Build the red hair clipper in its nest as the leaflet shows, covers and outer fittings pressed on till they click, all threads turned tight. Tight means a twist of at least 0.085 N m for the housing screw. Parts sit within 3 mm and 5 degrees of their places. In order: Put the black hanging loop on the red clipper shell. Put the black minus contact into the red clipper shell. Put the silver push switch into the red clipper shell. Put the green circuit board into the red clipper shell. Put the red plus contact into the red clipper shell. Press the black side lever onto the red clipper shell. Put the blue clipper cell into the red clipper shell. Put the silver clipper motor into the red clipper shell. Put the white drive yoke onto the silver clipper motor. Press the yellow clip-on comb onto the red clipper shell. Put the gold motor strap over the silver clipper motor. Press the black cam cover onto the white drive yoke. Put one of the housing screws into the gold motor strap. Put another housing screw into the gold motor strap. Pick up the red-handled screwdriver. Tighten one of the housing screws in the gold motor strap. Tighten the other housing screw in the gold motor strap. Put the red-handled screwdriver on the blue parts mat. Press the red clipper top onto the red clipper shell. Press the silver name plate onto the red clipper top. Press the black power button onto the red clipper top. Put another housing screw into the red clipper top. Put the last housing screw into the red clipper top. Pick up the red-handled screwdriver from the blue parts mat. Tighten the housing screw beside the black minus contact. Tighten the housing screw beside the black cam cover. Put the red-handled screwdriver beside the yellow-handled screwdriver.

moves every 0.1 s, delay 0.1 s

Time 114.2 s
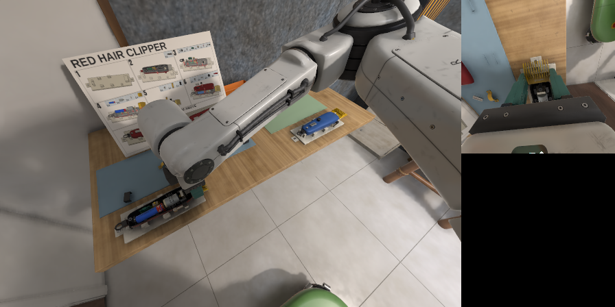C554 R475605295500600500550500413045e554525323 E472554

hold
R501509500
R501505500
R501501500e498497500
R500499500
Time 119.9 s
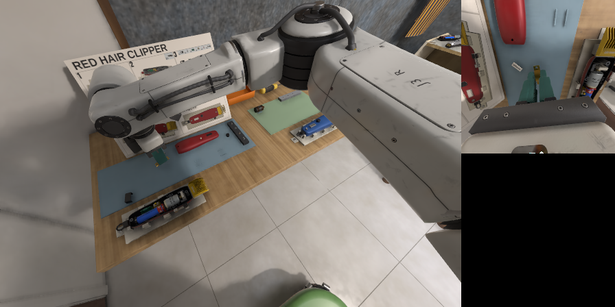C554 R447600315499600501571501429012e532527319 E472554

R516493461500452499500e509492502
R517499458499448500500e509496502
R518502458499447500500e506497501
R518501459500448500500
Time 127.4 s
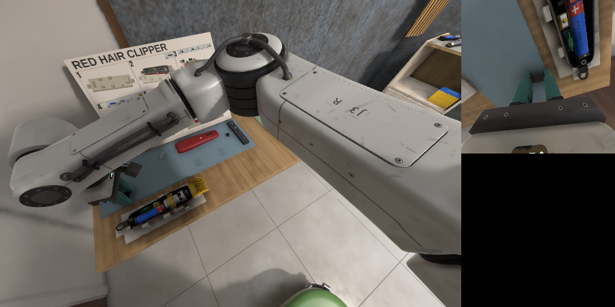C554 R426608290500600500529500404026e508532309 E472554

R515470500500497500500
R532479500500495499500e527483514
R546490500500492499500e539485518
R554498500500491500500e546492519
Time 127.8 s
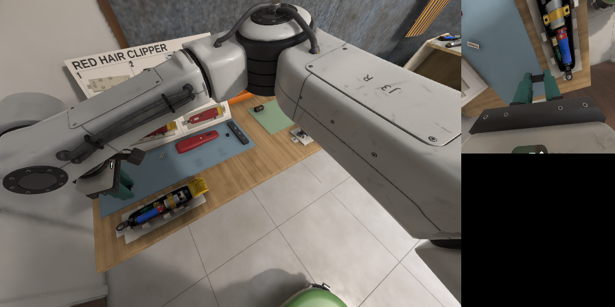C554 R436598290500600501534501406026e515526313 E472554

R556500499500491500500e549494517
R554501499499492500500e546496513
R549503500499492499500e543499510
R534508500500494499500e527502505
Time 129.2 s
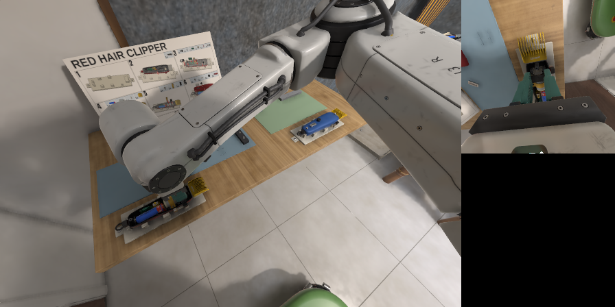C554 R466601289500600500549500413026e543523322 E472554

R500506499
R500506499
R500505500
R500503500
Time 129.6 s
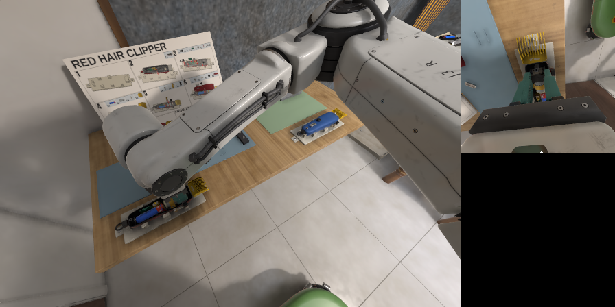C554 R466604289500600500550500413026e543525322 E472554

R500502500
R500502500
R500502500
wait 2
R501504500
R501507500
R500511500
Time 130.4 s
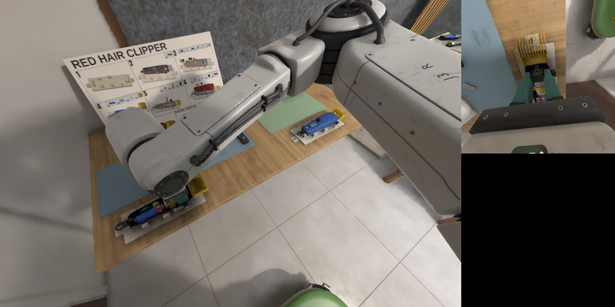C554 R466605289500600500550500413026e543526322 E472554

R500514500500500499500
R500514500
hold
R500510500
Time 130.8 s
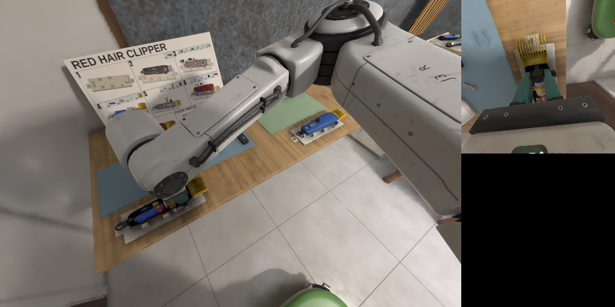C554 R466605290500600501550501414026e543526322 E472554

R500505500
R500502500
R500499500
R500498499
hold
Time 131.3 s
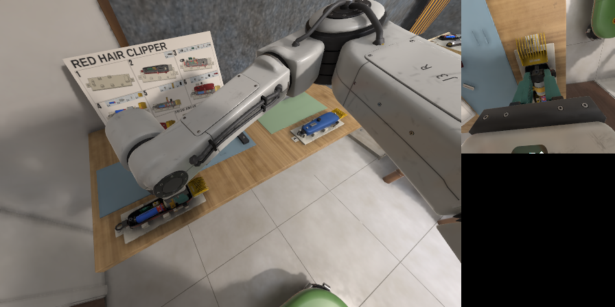C554 R466605289500600501550500413026e543526322 E472554

hold
R500499500499500500510
R500500500499500500506
R500500500500500500500
hold
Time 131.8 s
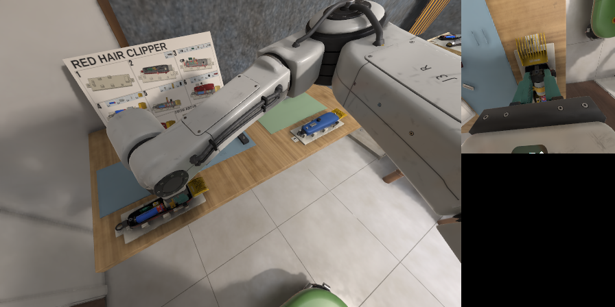C554 R466605289500600500550500413028e543526322 E472554

hold
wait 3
R503487503500501500500e504487500
R507476509500502500488
R520480524500506500500
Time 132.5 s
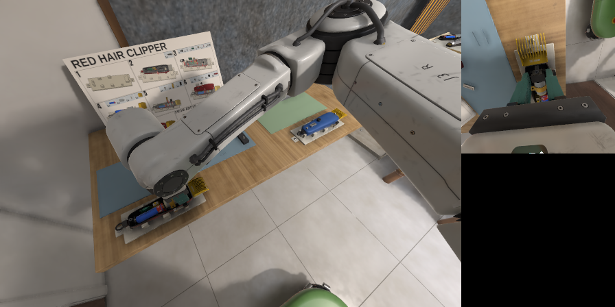C554 R467603290500600500550500413032e544524322 E472554

R533493540500511500500
R539499549500514500500e551495500
R540500551500514500500e549494497
R541500551500514500500
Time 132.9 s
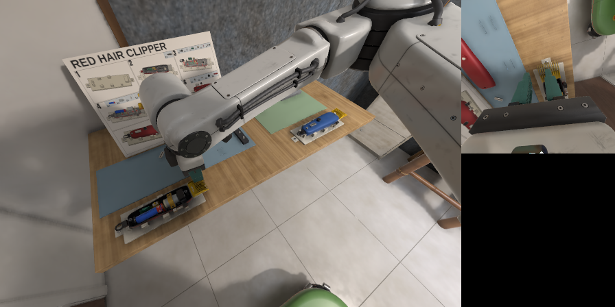C554 R478598305500600500537500407024e560520322 E472554

R541500551500514500500
R540500551500514500500e538499492
R540500550500514500500e534496491
R538502548501513500500
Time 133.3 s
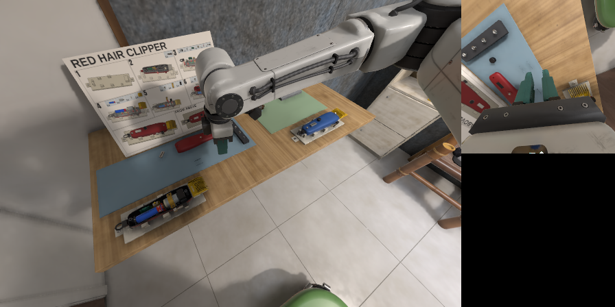C554 R496598327500600499517500401020e579519320 E472554

R534505542500511500500
R523513528500507500500
R511519513501504499500
R503515504
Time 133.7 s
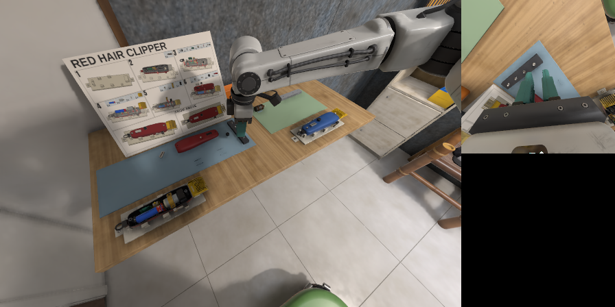C554 R510601344499600499501499400020e589521317 E472554

hold
R500500500500500500500
hold
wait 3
R500503499
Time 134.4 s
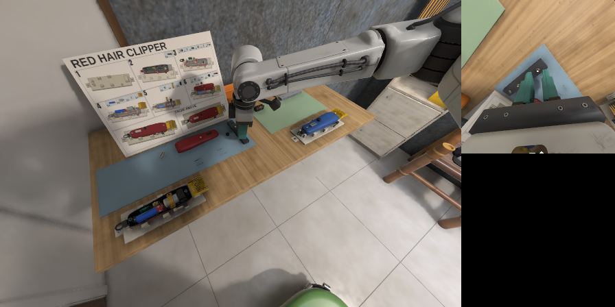C554 R511605345500600500500500400020e589524317 E472554

R499505498
R499507499
R500506500e500500500
R500505500
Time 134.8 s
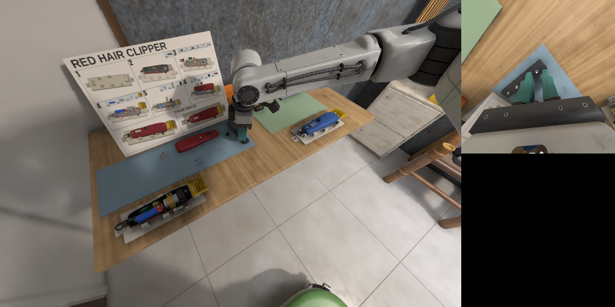C554 R510607345500600500500500400020e589525317 E472554

hold
hold
R501500500500500500480
hold
hold
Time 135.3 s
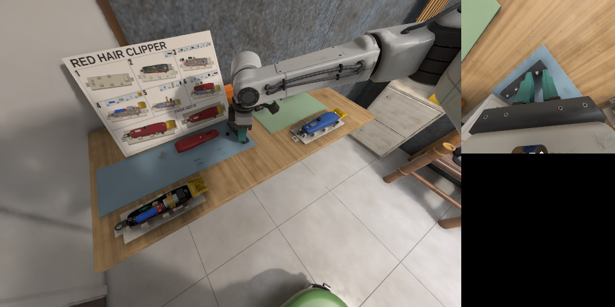C554 R510608345500600500500500400020e588525317 E472554

hold
hold
hold
hold
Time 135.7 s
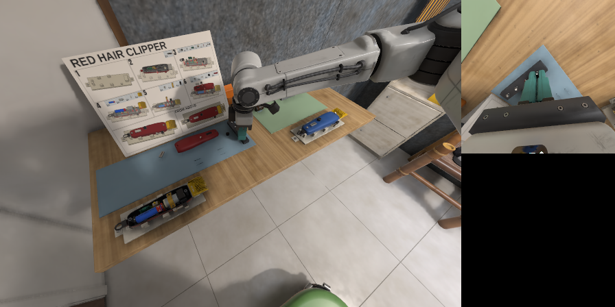C554 R511608345500600500500500400006e588525317 E472554

hold
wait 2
R500486499
R498472497500501500500
R488469488500507500500
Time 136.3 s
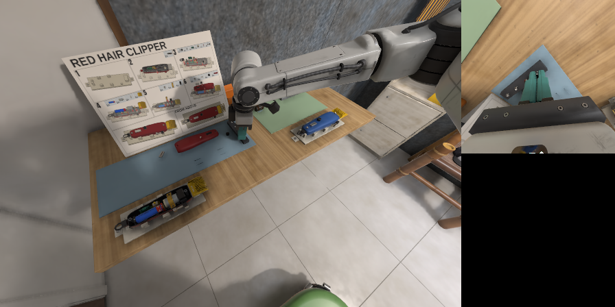C554 R511606345500600500500500400006e589523317 E472554

R476475477500513500500e485484504
R464485466500519500500e476489507
R458495459500523500500e467496509
R455501455500525500500e463500509
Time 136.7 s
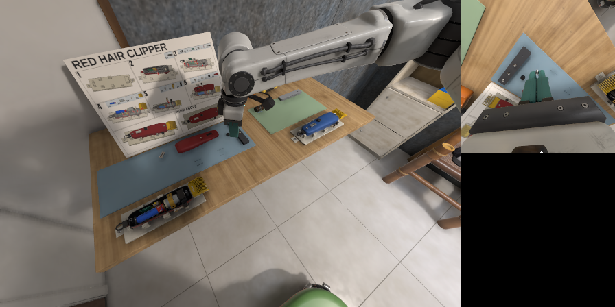C554 R501596336500600500482500402006e583518318 E472554

R454499455500526501500e459502508
R454499455499526501500e456502506
R455500454499526500500
R455500455500526500500
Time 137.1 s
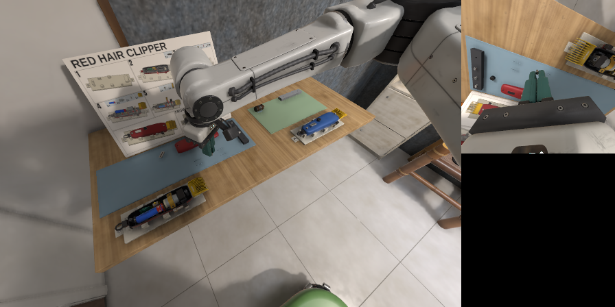C554 R482595317500600500447500415006e566518322 E472554

R455499456500525500500
R457501458500524501500e449505496
R463504462500521501500e455504494
R477513476500514500500
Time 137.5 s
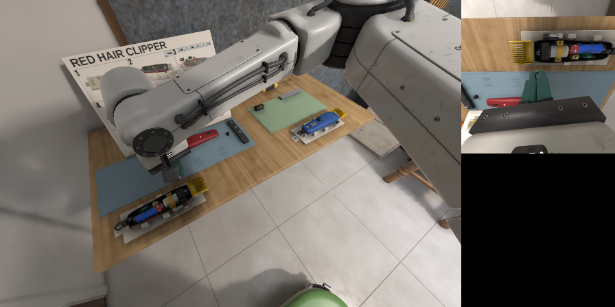C554 R463596298500600500420500440006e544520322 E472554

R490520490
R498514498
R500505500500500501500
hold
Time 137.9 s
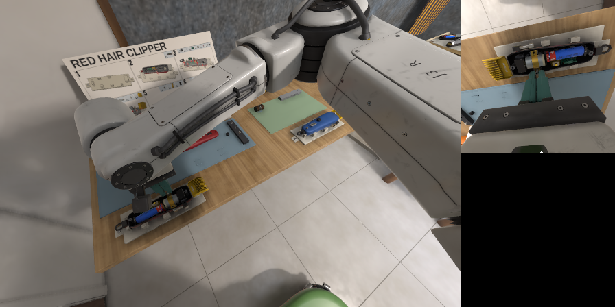C554 R456602291500600500413500450006e535524320 E472554

hold
R500499500
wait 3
R500501500
R500502501500501500500
R500502500
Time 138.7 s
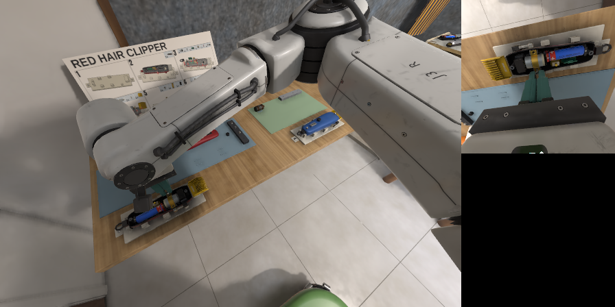C554 R456602292500600500413500450006e535524320 E472554

R500502500
R500504500
R500504500
R500502500
